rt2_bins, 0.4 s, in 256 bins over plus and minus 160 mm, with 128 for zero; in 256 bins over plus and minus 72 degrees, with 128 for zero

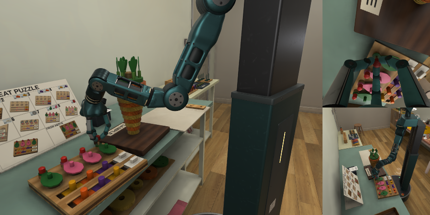R 380 327 841, 0 0 -100, -99 -17 0, 13, tips 0 -13 151, 14 8 152, -13 8 151. Base. Camera -342 603 1185, 72 -62 -30, -66 -75 -3

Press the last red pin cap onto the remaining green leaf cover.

0 129 129 115 128 128 129 255 128 128 128 128 128 128 128 128 128 128 128 128
